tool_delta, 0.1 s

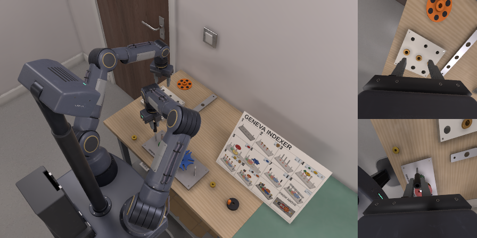R -110 1145 853, 0 100 0, 83 0 56, 17. L -82 1151 1142, 1 100 0, 92 0 -39, 58. Base. Camera 1292, 0 79 61, 100 0 0

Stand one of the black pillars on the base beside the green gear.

R500500512500500500483 L500500500 B500500500
